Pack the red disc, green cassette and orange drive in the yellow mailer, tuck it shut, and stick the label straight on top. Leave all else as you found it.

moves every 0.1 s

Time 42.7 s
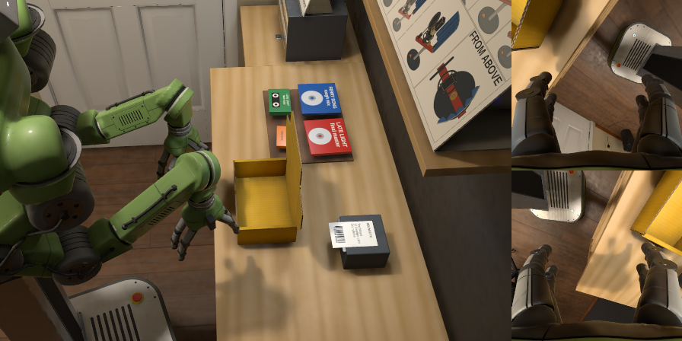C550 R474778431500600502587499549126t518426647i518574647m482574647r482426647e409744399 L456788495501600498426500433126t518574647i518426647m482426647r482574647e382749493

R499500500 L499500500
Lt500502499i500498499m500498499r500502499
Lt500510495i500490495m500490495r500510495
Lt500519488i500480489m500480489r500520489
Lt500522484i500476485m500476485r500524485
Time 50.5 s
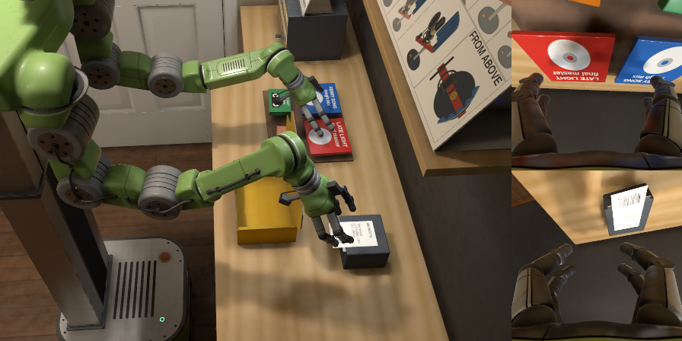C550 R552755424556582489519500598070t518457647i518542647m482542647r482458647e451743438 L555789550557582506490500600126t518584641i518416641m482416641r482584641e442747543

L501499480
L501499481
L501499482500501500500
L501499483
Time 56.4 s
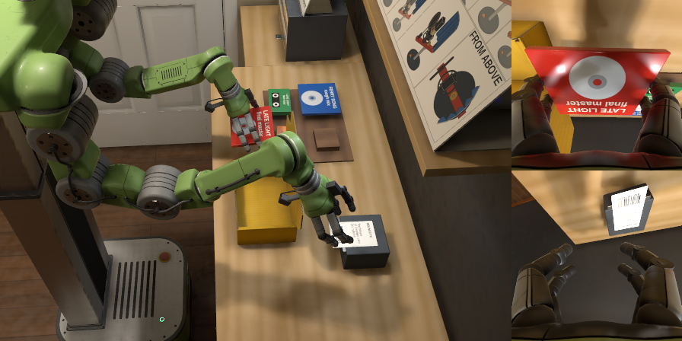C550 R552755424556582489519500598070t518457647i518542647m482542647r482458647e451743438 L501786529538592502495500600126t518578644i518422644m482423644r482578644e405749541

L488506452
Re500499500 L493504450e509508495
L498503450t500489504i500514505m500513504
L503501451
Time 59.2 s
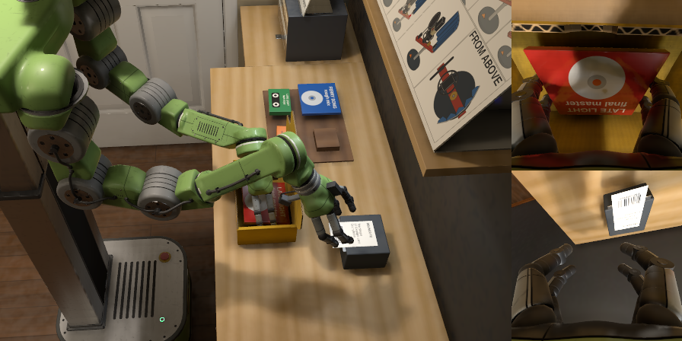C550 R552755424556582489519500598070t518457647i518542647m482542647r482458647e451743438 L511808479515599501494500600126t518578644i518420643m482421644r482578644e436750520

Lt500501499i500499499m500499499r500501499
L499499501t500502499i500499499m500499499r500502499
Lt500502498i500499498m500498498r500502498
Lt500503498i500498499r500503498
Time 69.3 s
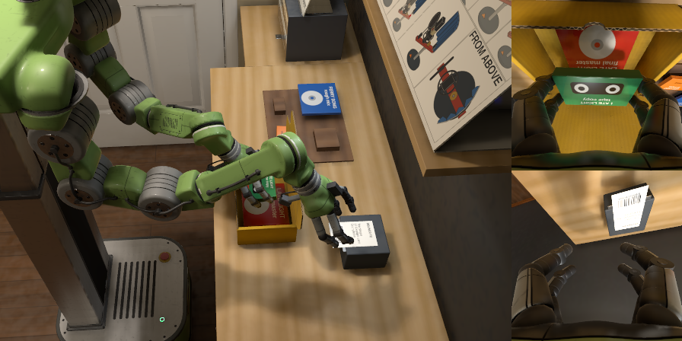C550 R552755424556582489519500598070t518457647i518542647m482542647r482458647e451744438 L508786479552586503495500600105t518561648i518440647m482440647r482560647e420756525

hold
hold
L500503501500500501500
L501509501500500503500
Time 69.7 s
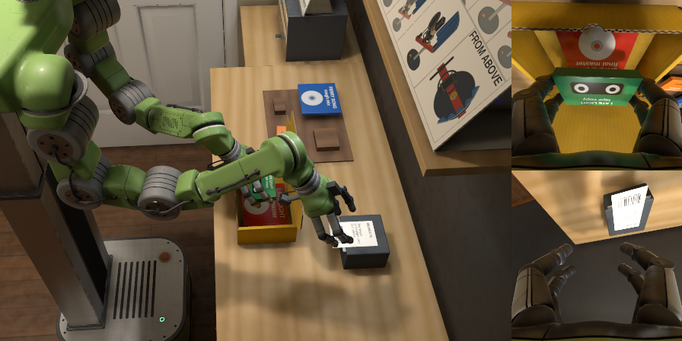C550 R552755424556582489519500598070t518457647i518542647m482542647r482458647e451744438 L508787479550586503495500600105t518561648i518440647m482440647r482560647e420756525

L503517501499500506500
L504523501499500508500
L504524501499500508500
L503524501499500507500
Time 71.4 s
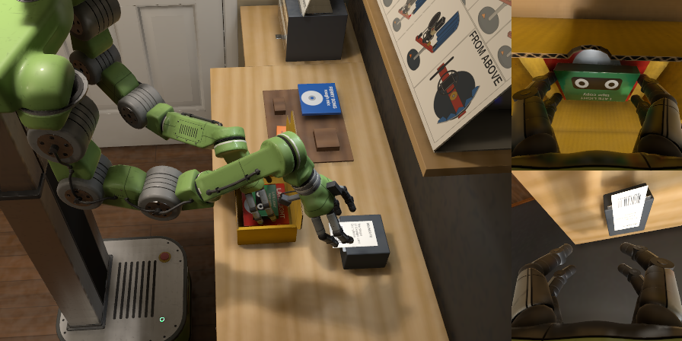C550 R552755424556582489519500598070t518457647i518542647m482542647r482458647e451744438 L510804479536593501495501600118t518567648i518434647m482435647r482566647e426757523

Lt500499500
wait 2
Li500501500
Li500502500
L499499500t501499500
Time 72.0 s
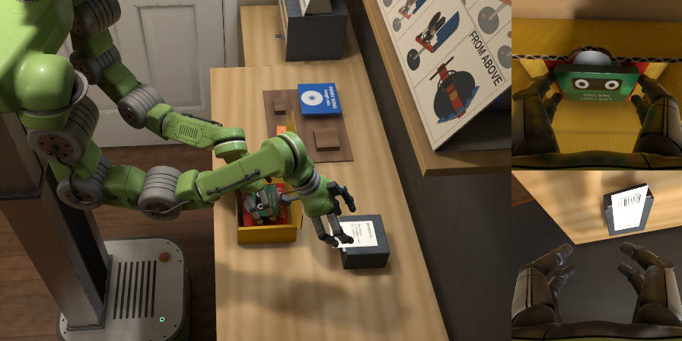C550 R552755424556582489519500598070t518457647i518542647m482542647r482458647e451744438 L510805479536593502495500600118t518567647i518433647m482435647r482566647e426757523

L499494501500500499500
L498488502500500498500i500502501
L497479503500500494500i500500501r500501500
L497472506501500489500t499498499i500502500m500501499r500497500
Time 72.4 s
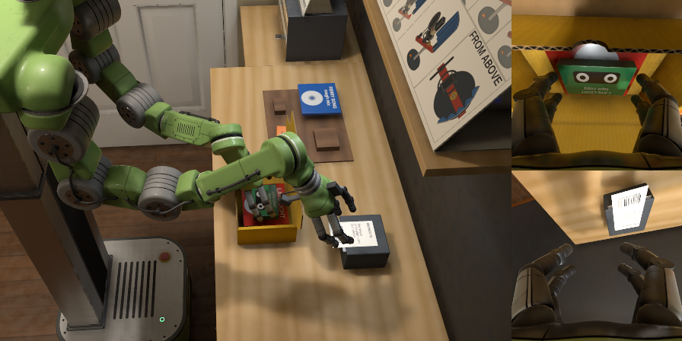C550 R552755424556582489519500598070t518457647i518542647m482542647r482458647e451744438 L510801479538593502495500600115t519566647i518435647m482435647r482566647e424757524

L495469511501502486500t499493499i500508499m500507499r500492500
L493470516501505486500t500489499i500510499m500511499r500488500e477502518
L493474522500510490500t500490500i500510500m500512500r500488500e476501521
L493479527500515494500t500493500i500512500m500513500r500488500e478501522
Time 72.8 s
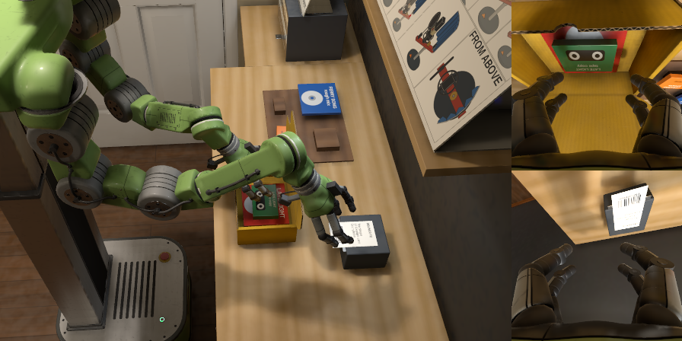C550 R552755424556582489519500598070t518457647i518542647m482542647r482458647e451743438 L508787486556583498503500600095t518555646i518445647m482445646r482555647e415758532

L493486532500519498500t500495500i500512500m500512500r500488500e479501521
Re500500500 L493489535500521500500t500495500i500504500m500505500r500495500e479498518
L494493536500522500500t500493500i500505500m500504500r500496500
L495496536500522500500t500495500i500501500m500501500r500499500
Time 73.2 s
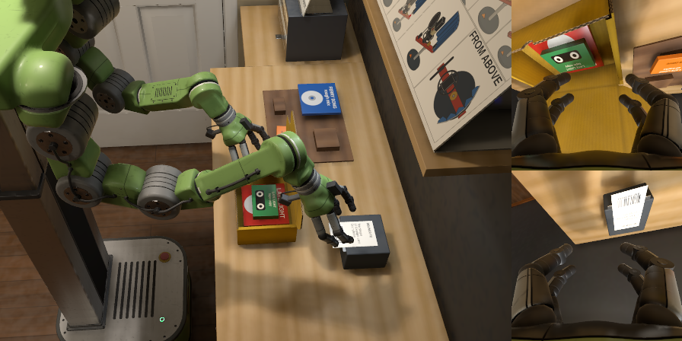C550 R552755424556582489519500598070t518457647i518542647m482542647r482458647e451743438 L506782500554582481533501594078t518548647i518454647m482455646r482545647e405758540

L497499537501521500500t500501500i500508500m500508500r500492500
L500500536501521500500t500501500i500502500m500501500r500498500e503502501
L504501534500521500500m500501500
L507502532500520500500t500494500i500505500m500504500r500496500
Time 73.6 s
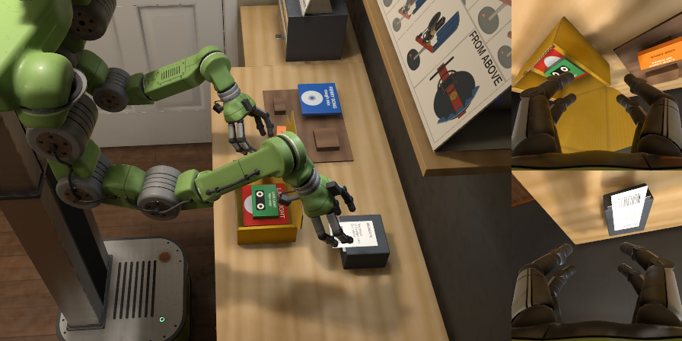C550 R552755424556582489519500598070t518457647i518542647m482542647r482458647e451743438 L506782515545582465561500579073t518547647i518458647m482458646r482541647e406759541

L511502530500520500500t500496500i500499500m500499500r500502500
L517503529501521500500t500497500m500498500r500502500
L523504527501522500500
L526505523500522500500
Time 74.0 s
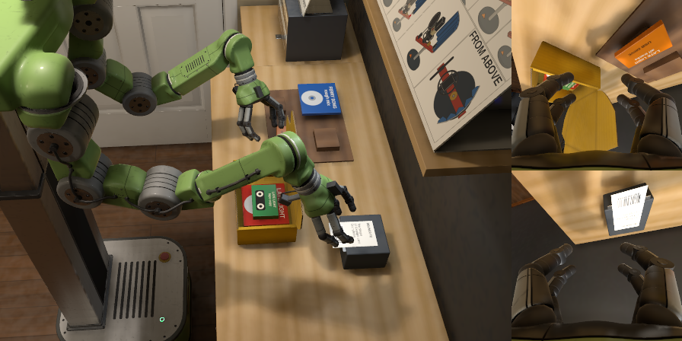C550 R552755424556582489519500598070t518457647i518542647m482542647r482458647e451743438 L513784527532582452583500556069t518543647i518458647m482458646r482542647e424765545

Re501499500 L529506519500522500500e551493516
L531507516501521500500
L532506515501521499500
L532504515501522499500
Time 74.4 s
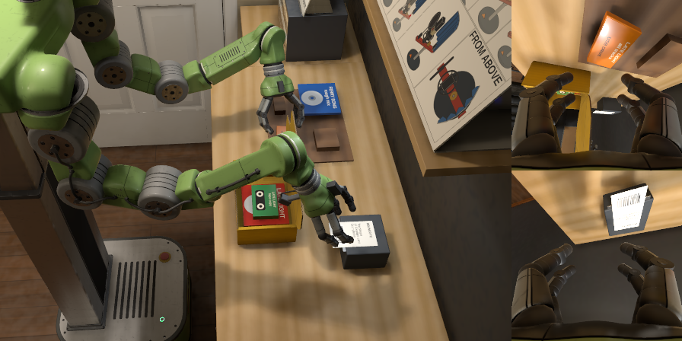C550 R552755424556582489519500598070t518457647i518542647m482542647r482458647e451743438 L526787534515582444596501527070t518543647i518458647m482458646r482543647e445759552

L529503516501521499500
L526500517501519499500
L519498514501514499500
L512497509501509499500
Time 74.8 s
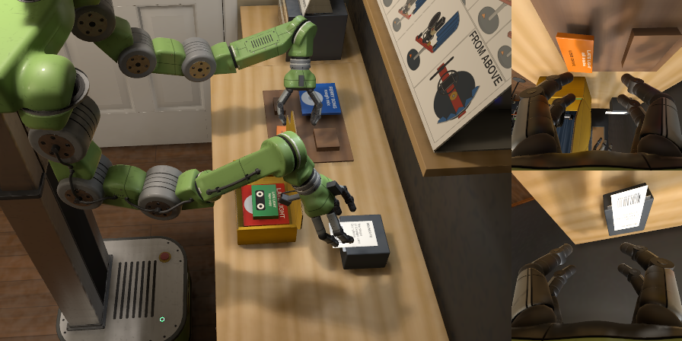C550 R552755425556582489519500598070t518457647i518542647m482542647r482458647e451743438 L538787541498581442600501499070t518543647i518458647m482458646r482543647e464743557

L505498505501505499500
hold
hold
hold
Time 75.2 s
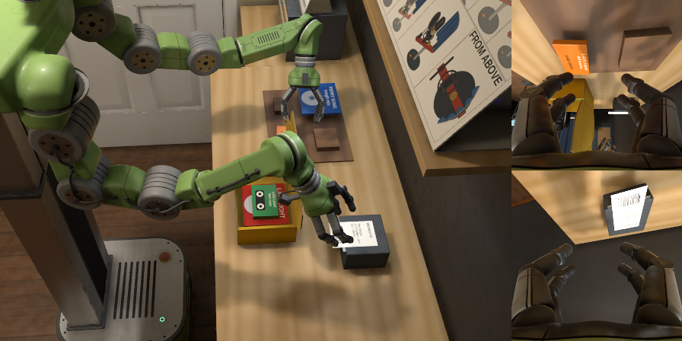C550 R552755424556582489519500598070t518457647i518542647m482542647r482458647e451743438 L539787542496582442600500494070t518543647i518458647m482458646r482543647e467740558

L496500499502500499500
L492502498505500499500
L485505497509500500500
L481507496512500500500
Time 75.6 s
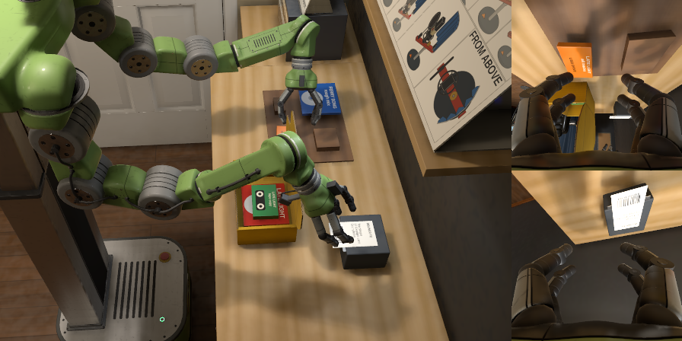C550 R552755425556582489519500598070t518457647i518542647m482542647r482458647e451743438 L536788542497586449600500494070t518543647i518458647m482458646r482543647e463744556

L479510495514500500500
L481513494514500500500
L486517495513500500500
L492520496511500500500
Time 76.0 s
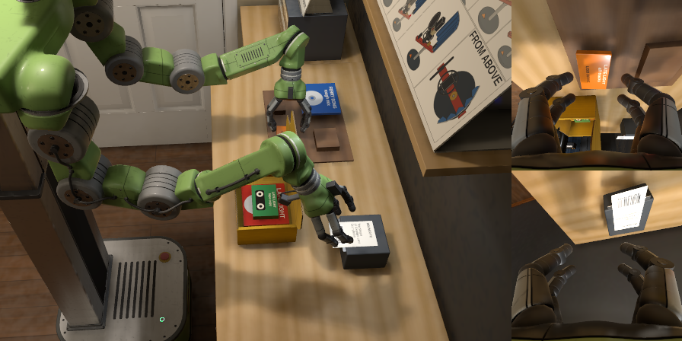C550 R552755424556582489519500598070t518457647i518542647m482542647r482458647e451743438 L529794540498594467600500495070t518543647i518458647m482458646r482543647e455750549

L496521496508501500500
L498520496506501500500
L499514497505500499500
L499508499
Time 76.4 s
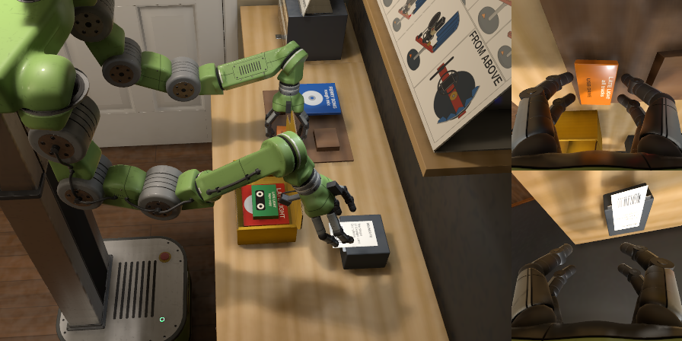C550 R552755424556582489519500598070t518457647i518542647m482542647r482458647e451743438 L528803539498597476600500494070t518543647i518458647m482458646r482543647e453754546

L498504500
hold
hold
Lt500497500i500503500m500503500r500497500
Lt500492500i500508500m500509500r500492500
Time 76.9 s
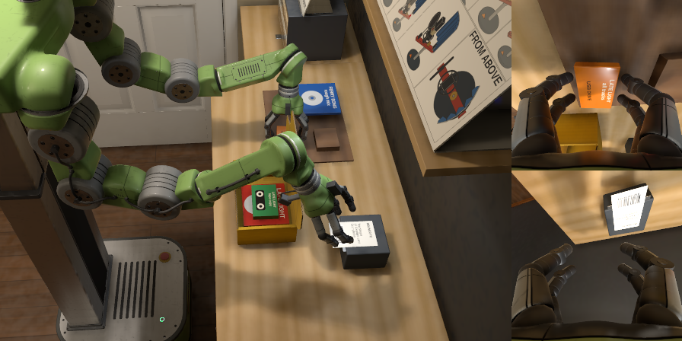C550 R552755424556582489519500598070t518457647i518542647m482542647r482458647e451743438 L528804539499597477600500494069t518542647i518458647m482458646r482542647e452754546

Lt500488500i500512500m500512500r500488500
Lt500488500i500512500m500512500r500488500
Lt500488500i500512500m500511500r500488500
Lt500497499i500505499m500505499r500495499
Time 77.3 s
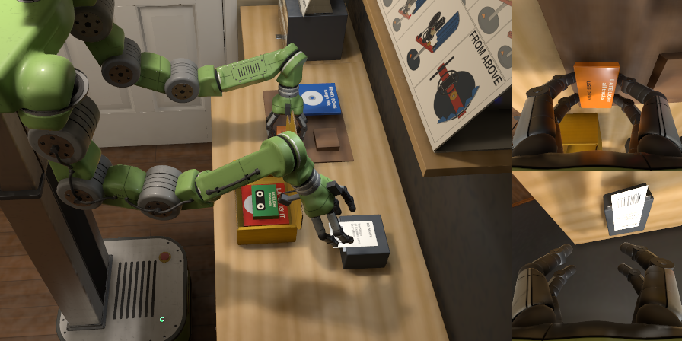C550 R552755424556582489519500598070t518457647i518542647m482542647r482458647e451743438 L528804539499597477600500494051t518533648i518466648m482466647r482533648e452754546

Lt500494498i500512497m500511497r500490497
Lt500490497i500517495m500517496r500485496
Li500516496m500516496
Lm500515497
Li500514497
Lm500514497
hold
L500498500
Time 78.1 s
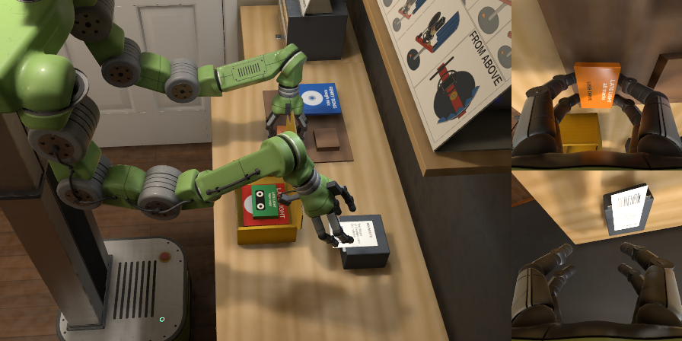C550 R552755424556582489519500598070t518457647i518542647m482542647r482458647e451743438 L528804539499597477600500494050t518533647i518467647m482468646r482534647e452754546

L502494501
L505488503
L512479508
L520473512
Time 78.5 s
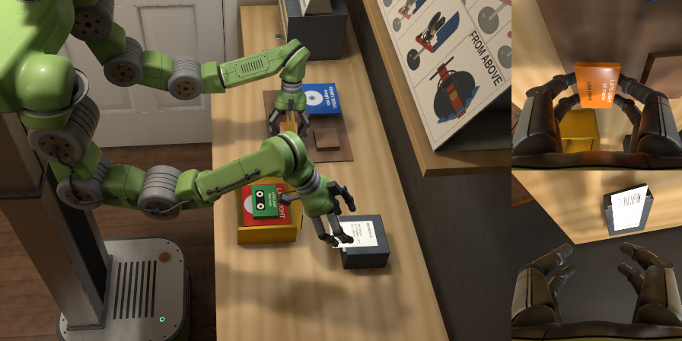C550 R552755424556582489519500598070t518457647i518542647m482542647r482458647e451743438 L531799540499597477600500494050t518533647i518467647m482468646r482534647e456751547

L525472515
L528475516
L530477518500498500500
L529479518500495499500
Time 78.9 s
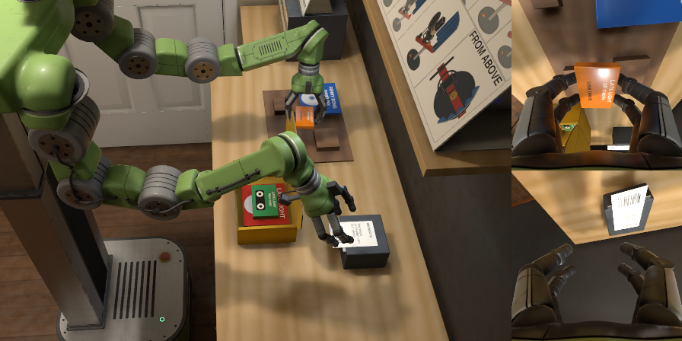C550 R552755424556582489519500598070t518457647i518542647m482542647r482458647e451743438 L544789547498597477600501495050t518533647i518467647m482468646r482534647e468738551

L521484517499490498500
L510491513499485497500
L492501504498482497500
L476508495498481497500
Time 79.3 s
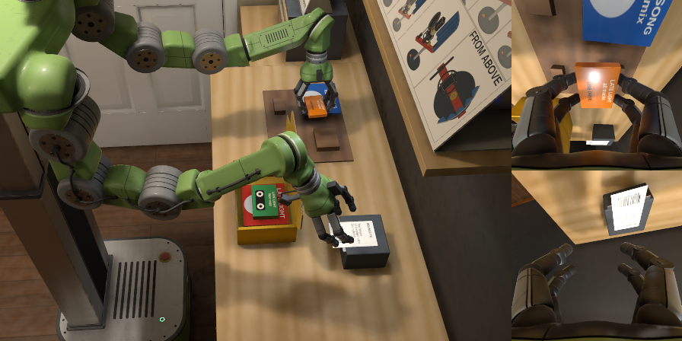C550 R552755424556582489519500598070t518457647i518542647m482542647r482458647e451743438 L549785552506597475599498515050t518533647i518467647m482468646r482534647e470737554

L465511488498482497500
L461509483498482497500
L460508480497482498500
L461507479497483498500
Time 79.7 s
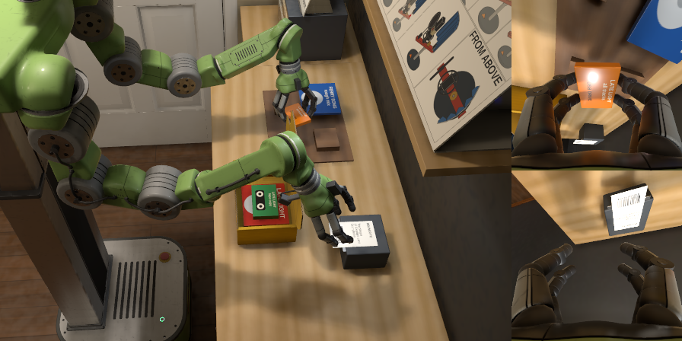C550 R552755424556582489519500598070t518457647i518542647m482542647r482458647e451743438 L534789546518595475591494542050t518533647i518467647m482468646r482534647e451755549

L462505478497483498500
L463503476497482499500
L464500474497482499500
L466497472498483498500
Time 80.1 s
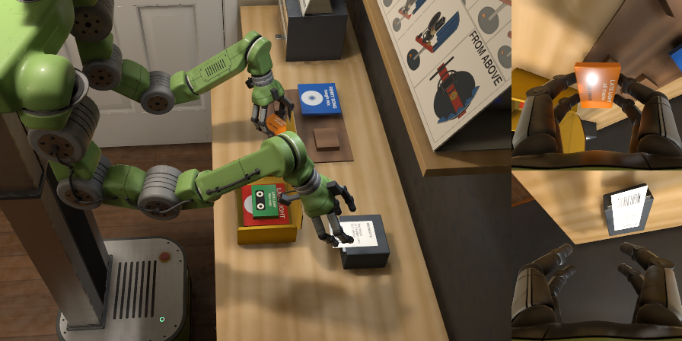C550 R552755424556582489519500598070t518457647i518542647m482542647r482458647e451743438 L520790538526594477578493562050t518533647i518467647m482468646r482534647e432765544

L469494470498483498500
L473492467497483499500
L479490464497483499500
L484489462497483498500
